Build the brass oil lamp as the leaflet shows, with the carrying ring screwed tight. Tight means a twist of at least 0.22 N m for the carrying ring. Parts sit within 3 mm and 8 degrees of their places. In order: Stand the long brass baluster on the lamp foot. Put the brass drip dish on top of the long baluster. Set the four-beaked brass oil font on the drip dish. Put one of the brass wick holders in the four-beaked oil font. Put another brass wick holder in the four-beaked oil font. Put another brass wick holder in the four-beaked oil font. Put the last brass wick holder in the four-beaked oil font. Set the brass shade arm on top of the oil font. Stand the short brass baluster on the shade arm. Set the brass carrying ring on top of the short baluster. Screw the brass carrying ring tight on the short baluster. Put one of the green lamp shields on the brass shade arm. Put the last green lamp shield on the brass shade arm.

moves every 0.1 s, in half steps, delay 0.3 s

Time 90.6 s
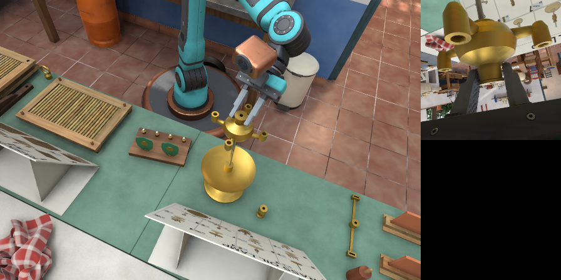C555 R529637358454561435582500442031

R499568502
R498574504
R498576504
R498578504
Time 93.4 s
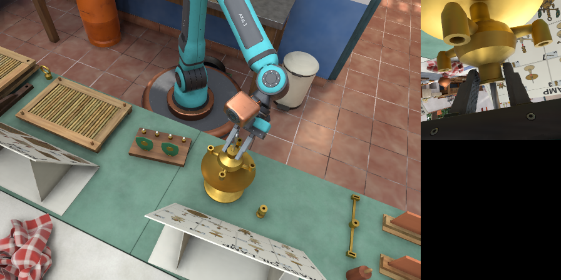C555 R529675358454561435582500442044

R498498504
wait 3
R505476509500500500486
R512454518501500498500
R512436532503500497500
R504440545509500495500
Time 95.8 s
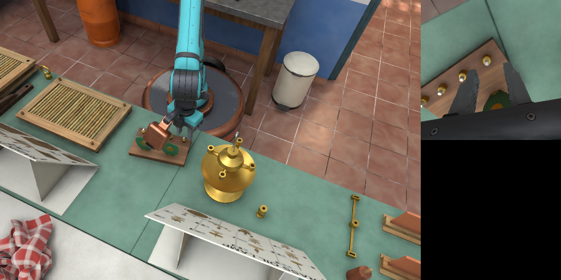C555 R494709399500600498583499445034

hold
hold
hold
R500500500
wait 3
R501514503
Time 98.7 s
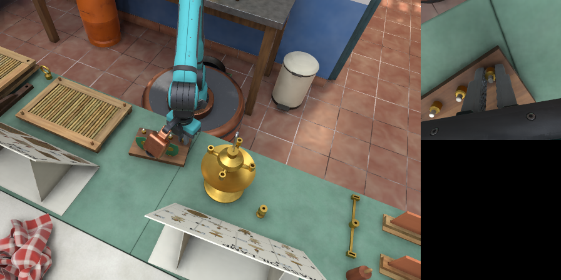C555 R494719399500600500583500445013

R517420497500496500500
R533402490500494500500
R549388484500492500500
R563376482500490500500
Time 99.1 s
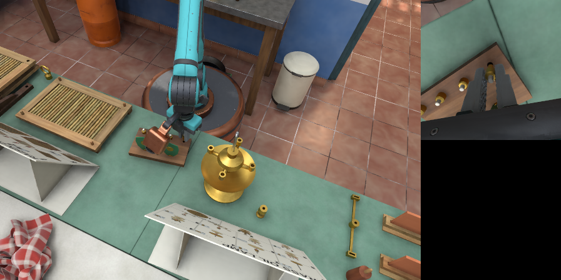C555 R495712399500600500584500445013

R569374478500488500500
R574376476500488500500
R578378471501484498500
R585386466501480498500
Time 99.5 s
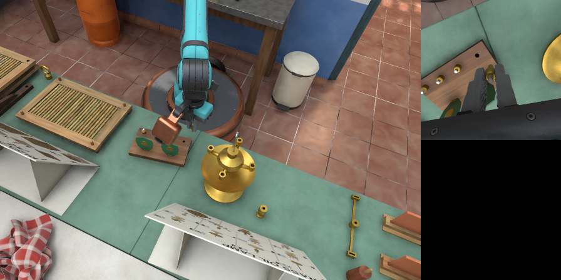C555 R503693396500600500586500449013

R591394457501472498500
R598410443500464500500
R603426432500454500500
R608452419501446498500
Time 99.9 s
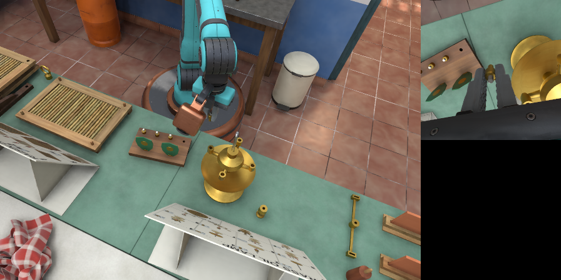C555 R515675392500600500590500457013

R608474410501438498500
R602492403501430498500
R590504402499424497500
R561516407499420497500
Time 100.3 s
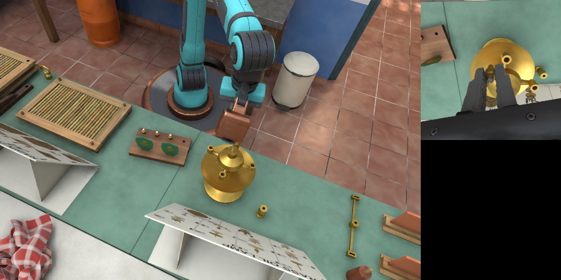C555 R534661379499600500599501485013

R528526416499420497500
R496540430500424500500
R476550446500434500500
R473552466500454500500
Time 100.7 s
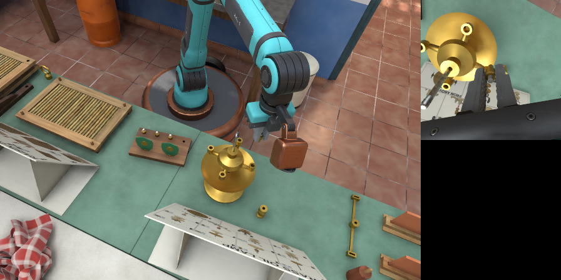C555 R549662362500600500596500529013

R479546482498474499500
R490528493498488499500
hold
R499502502
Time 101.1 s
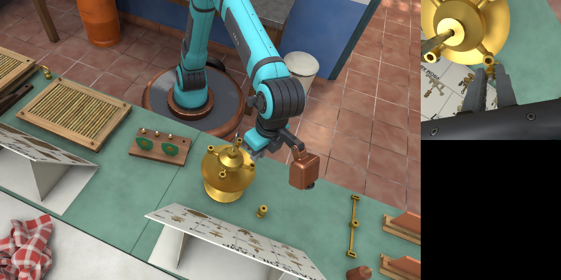C555 R546671353500600501579500562013

hold
hold
hold
hold
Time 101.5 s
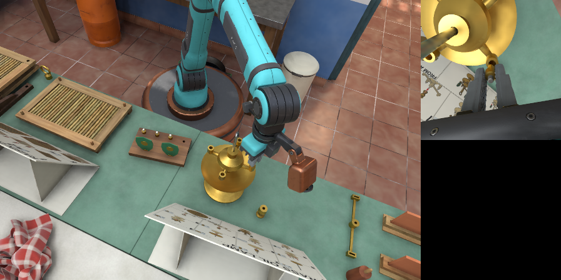C555 R545673352500600500577500564013

hold
R498496504
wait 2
R498498504
R500502504
R499506506
R500510504
R498510504
R499510502
R499510502
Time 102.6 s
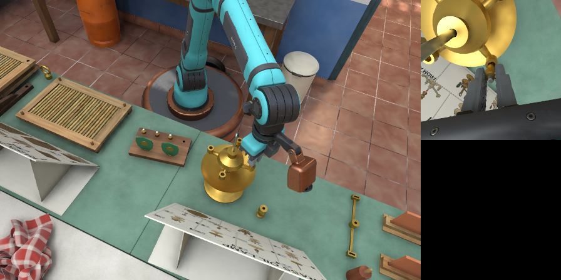C555 R545674353500600500577500564013

R499510502
R497512503
R497512501
R497508501
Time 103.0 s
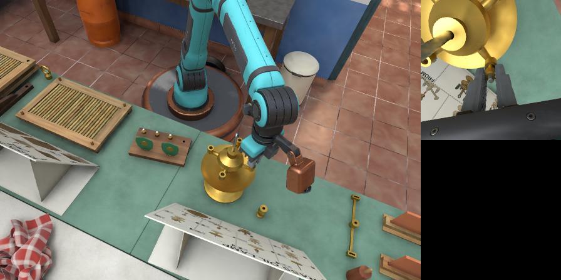C555 R545676353500600500577500564013

hold
hold
hold
R498498504500500500517
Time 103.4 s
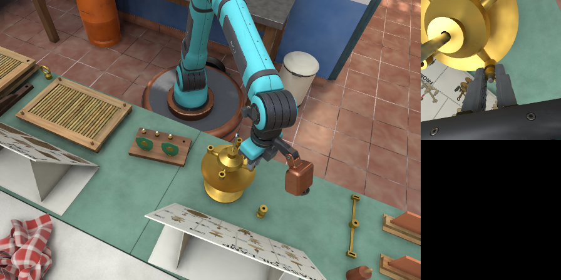C555 R545679353500600500577500564013

hold
hold
hold
hold
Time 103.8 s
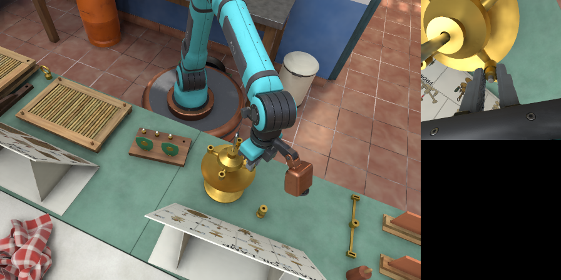C555 R545679353500600500577500564028

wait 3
R501472503500500500504
R502446505500502500500
R512412518500508500500
R519396535500518500500
R514392561500530500500
R496402583500540500500
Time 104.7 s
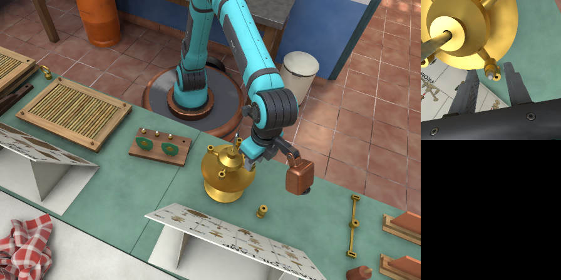C555 R545676353500600500577500564034

R458430600500546500500
R426456603500548500500
R399482600500546500500
R388498595500544500500
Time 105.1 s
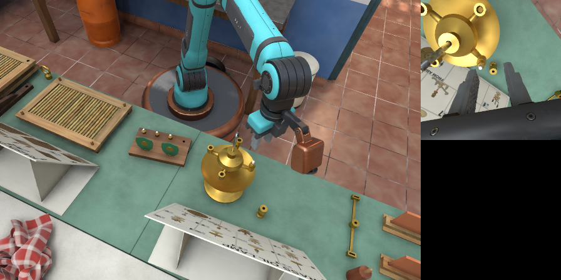C555 R547659361500600500586500552034

R384518589500544500500
R385538580500544500500
R389560569500544500500
R394578560502544501500
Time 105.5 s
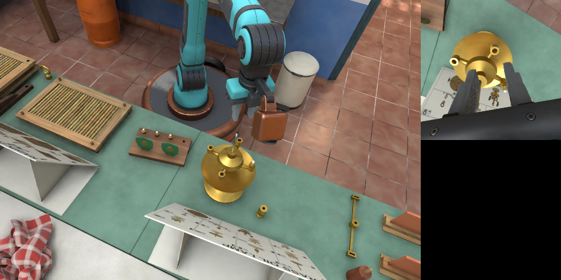C555 R533654378500600500597500526034

R400594552501544503500
R405604545501544503500
R411612537499544502500
R416618532499542502500
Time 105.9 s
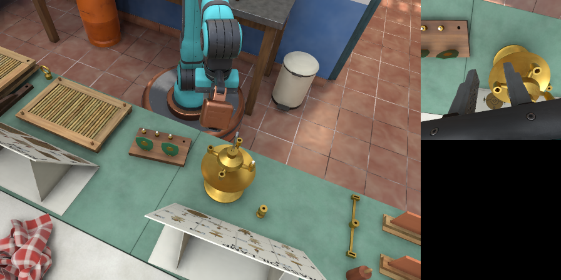C555 R514663390501600500600499499034

R420622528499542502500
R423622525499540502500
R431616522499536502500
R439604519499532502500
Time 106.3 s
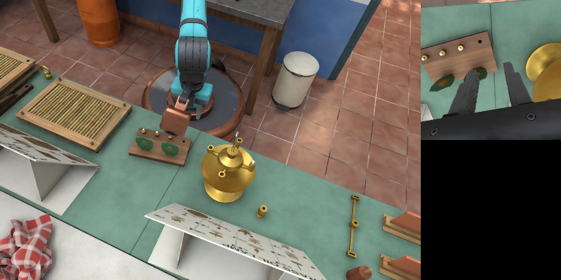C555 R498681397501600500596499473034

R451580516499526502500
R465556511499518502500
R482530507500510500500
hold
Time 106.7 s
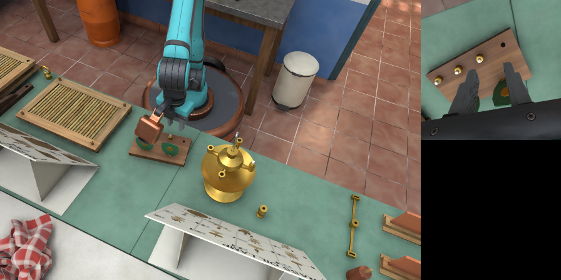C555 R486702401501600500588499452034

R498502504
hold
hold
hold
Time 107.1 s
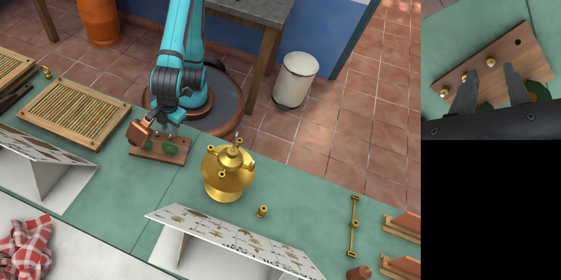C555 R481709402501600500583499445034

hold
hold
R500500500
hold
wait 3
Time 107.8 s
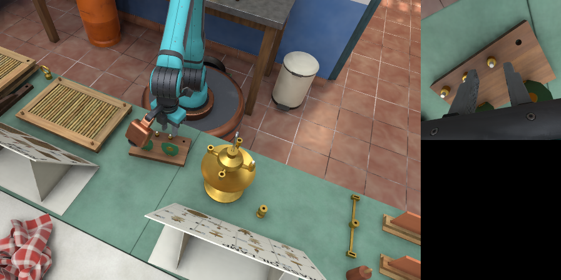C555 R481709402501600500583499445034

R501514503
R503530503
R502542501
R502540501
R499532502
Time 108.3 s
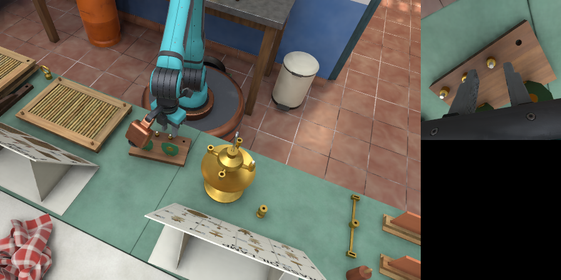C555 R482711402501600500583499445034

R501524503
hold
hold
hold
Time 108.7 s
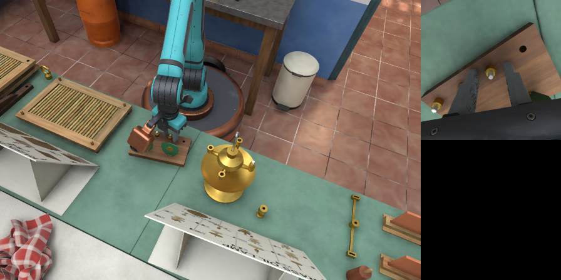C555 R482718402501600500583500445034

R499498502
hold
hold
R499498502500500500466
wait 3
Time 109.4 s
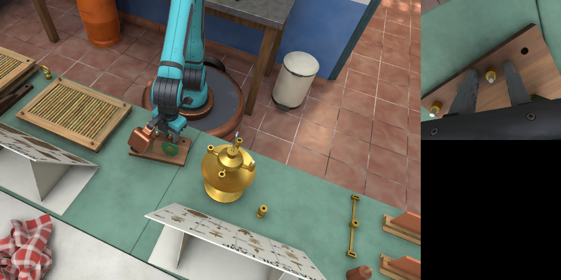C555 R482719402501600500583499445034

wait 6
R502478501
R502458501
R505434494499502502500
R511420485
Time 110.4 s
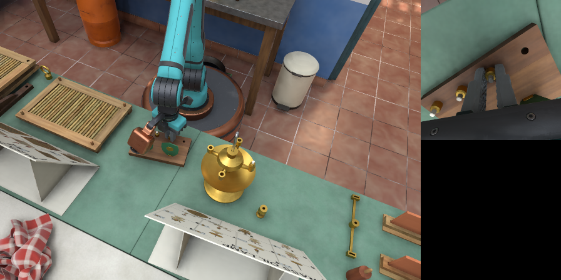C555 R482719402501600500583500445013

R524402467500506500500
R536388453500508500500
R546378440500512500500
R551376435500512500500
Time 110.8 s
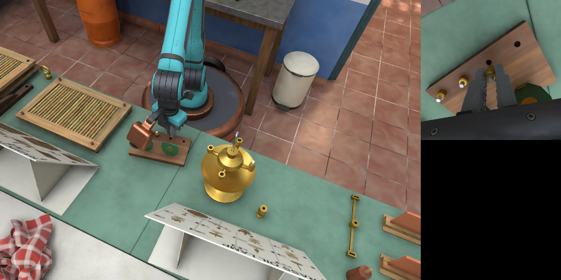C555 R482710401500600500583500444013

R553378430501512498500
R555382426501514498500
R560390419501514498500
R566400411500514500500
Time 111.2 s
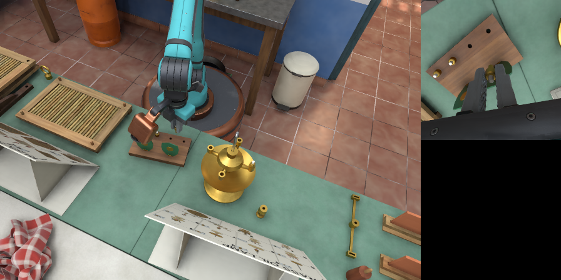C555 R489690392499600500580500439013

R572420401500514500500
R578440393500516500500
R583472386501516498500
R586500385499514497500
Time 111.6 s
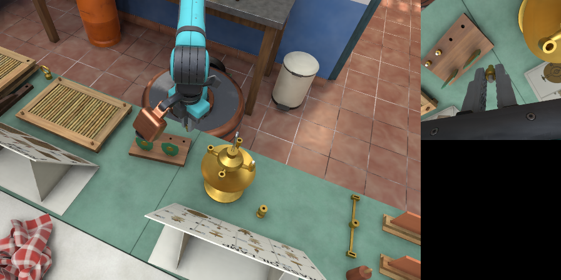C555 R498673380500600500575500434014

R580526393499512497500
R569538408498510499500
R548542436
R528538462500504500500
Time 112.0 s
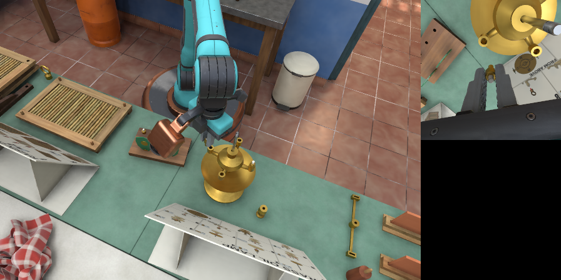C555 R513664359500600500568501427014

R511524485
hold
R500502500498500499500
R499498502
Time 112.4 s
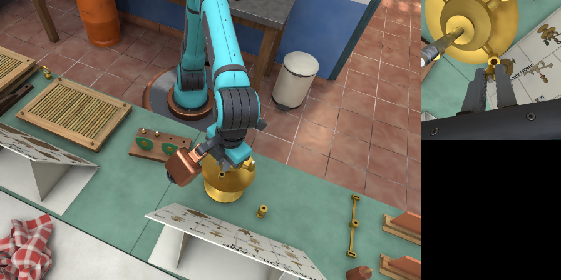C555 R523671346500600500565501424014

hold
hold
hold
hold
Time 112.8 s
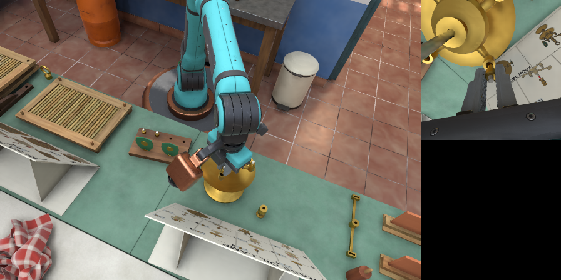C555 R524673345500600500564500423014

R498496504
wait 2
R498498505
R496502505
R496506505
R498508505
R498510504
R498510504
R499510502
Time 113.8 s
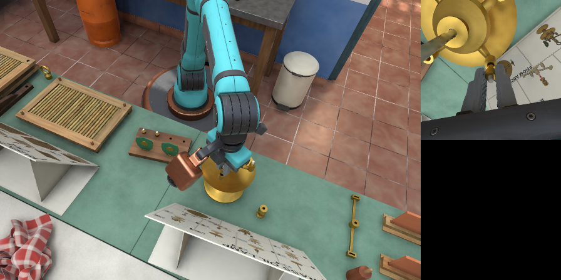C555 R523674345500600500564500423014

R499510502
R499510502
R499510502
R499508502
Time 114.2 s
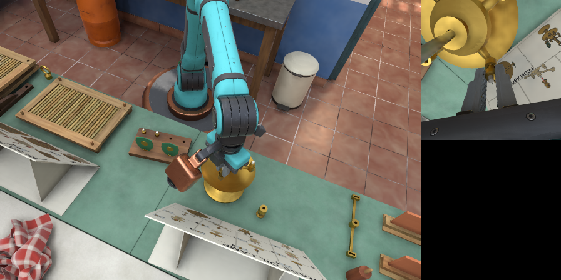C555 R523676345500600500564500423014

hold
hold
hold
R498498504500500500517
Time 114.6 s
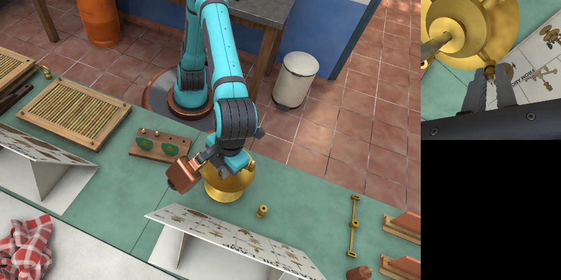C555 R523678345500600500564500423014

hold
hold
R499496502
hold
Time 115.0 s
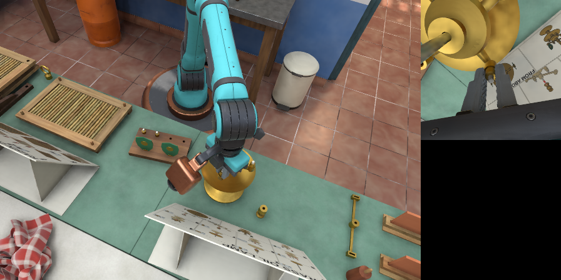C555 R523679345500600500564500423024

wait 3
R498474504500500500504
R494454508
R475440532
R451444561
R428458588497502501500
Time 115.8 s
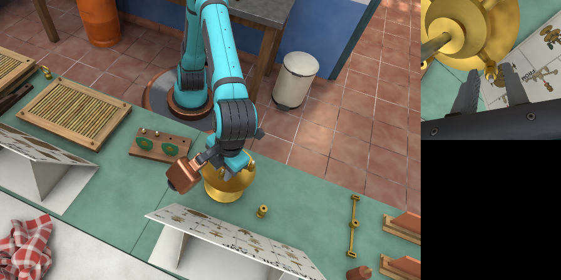C555 R523678345500600500564500423035

R416474605
R412494610497502503500
R412508610498500505500
R413526606497500507500
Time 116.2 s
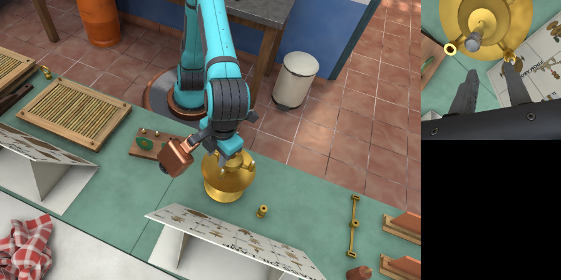C555 R516669353500600500564500423035

R414540604496502509500
R417556599493502510500
R421568594491504509500
R424580587491504511500
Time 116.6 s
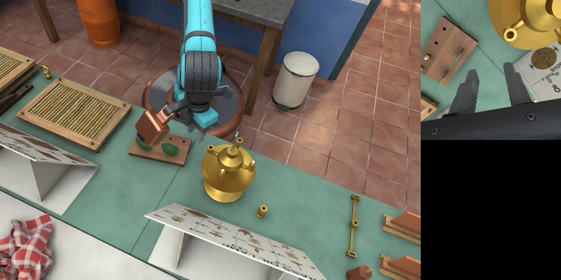C555 R502670372498600498564500423035

R430588583490504513500
R433596577491504516500
R437598573491504516500
R443594564492502514500
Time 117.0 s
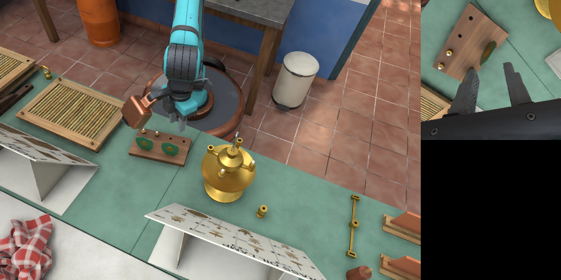C555 R488681388493600493562499422035

R453584556490502513500
R463566543491502509500
R475546532494502508500
R486524518
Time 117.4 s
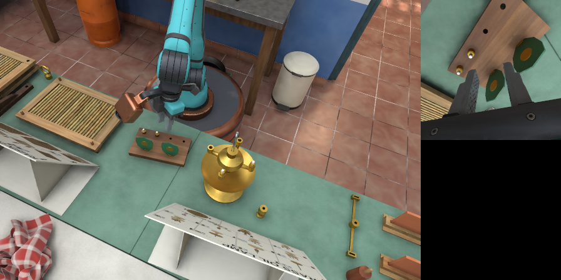C555 R476698400484598488560500420035

hold
hold
hold
hold
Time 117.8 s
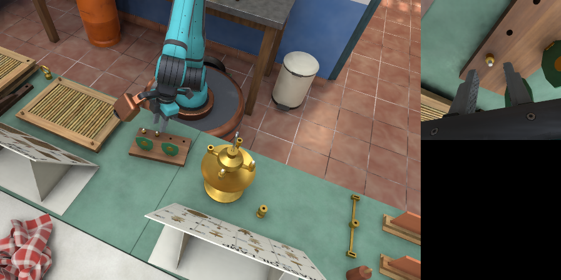C555 R471708406479597485560500420035

hold
hold
hold
R502500501
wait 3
R496514500
R495532498
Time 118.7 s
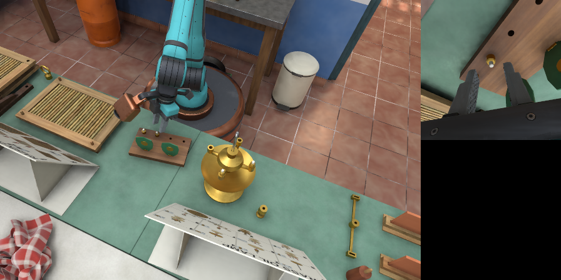C555 R471708406479597485560500420035

R491546496
R492546494
R493536497
R495524498
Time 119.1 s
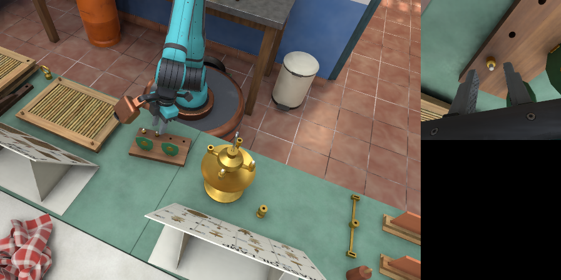C555 R471712406479597485560500420035

hold
hold
hold
hold
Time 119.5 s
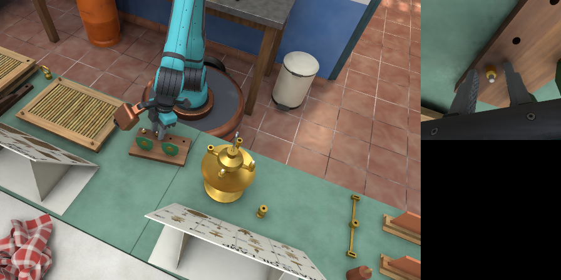C555 R469718405479597485560500420035

R501498503500500500466
hold
hold
R500498500
hold
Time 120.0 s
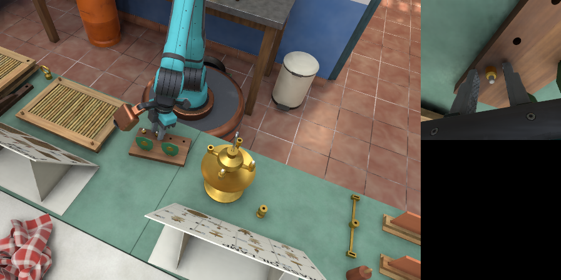C555 R469719405479597485560500420022

hold
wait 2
R501478503
R504458502
R519436502
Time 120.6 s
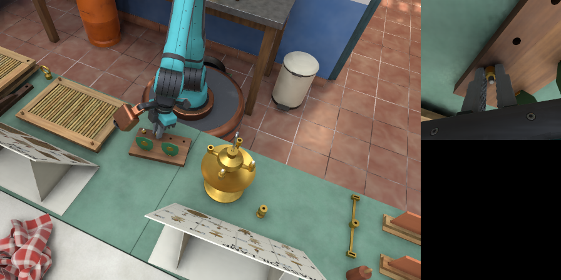C555 R469719404479597485560500420013

R540424498500502500500
R572416495500504500500
R603416491
R624418487500506500500
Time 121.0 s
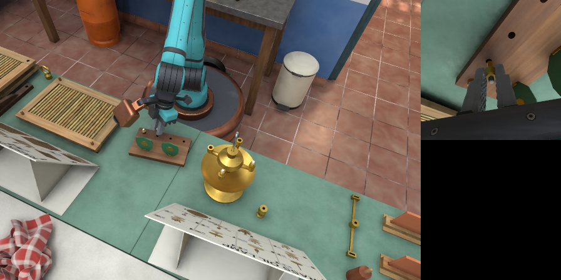C555 R471712404479597485560500420013

R634422483501506498500
R636424475501506498500
R634426465501506498500
R627426451501506498500
